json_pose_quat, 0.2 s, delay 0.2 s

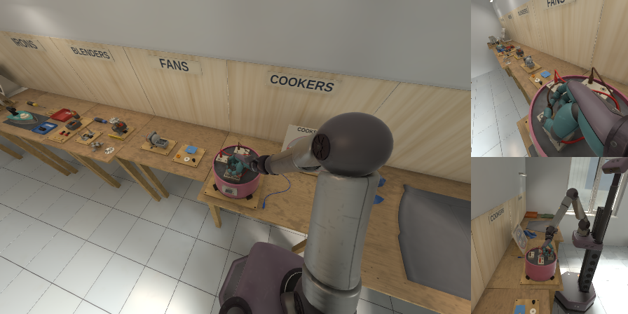R 356 403 180, -48 51 -71, 71 71 3, 0, tips 23 37 105, 19 56 109, 7 45 63, -10 43 56, -22 42 51. Base. Camera 9 189 795, 56 28 -78, 45 -89 0
{"arm": {"position": [0.356, 0.403, 0.180], "rotation": [0.346, -0.349, -0.857, -0.157], "gripper": 0.000, "thumb": [0.023, 0.037, 0.105], "index": [0.019, 0.056, 0.109], "middle": [0.007, 0.045, 0.063], "ring": [-0.010, 0.043, 0.056], "little": [-0.022, 0.042, 0.051]}, "base": [0.000, 0.000, 0.000]}

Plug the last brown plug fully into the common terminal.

{"arm": {"position": [0.353, 0.398, 0.173], "rotation": [0.348, -0.351, -0.856, -0.153], "thumb": [0.021, 0.058, 0.090], "index": [0.024, 0.033, 0.090], "ring": [-0.010, 0.044, 0.056], "little": [-0.021, 0.041, 0.052]}}
